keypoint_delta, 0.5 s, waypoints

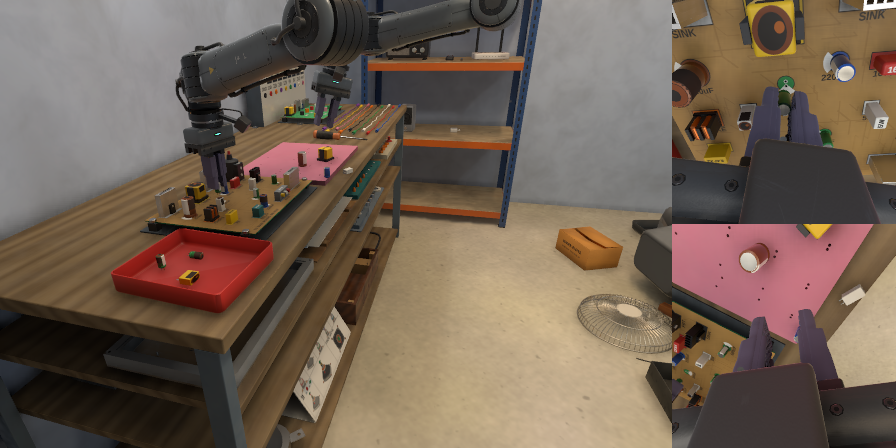R -39 225 1129, -25 97 -5, 92 26 29, 25. L -269 296 861, 0 100 0, 54 0 84, 11. Base. Camera 1127, -1 43 90, 100 3 0

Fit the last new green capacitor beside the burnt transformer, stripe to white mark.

R492540510557520524564496497 L500510502494500491506500509 B500500500
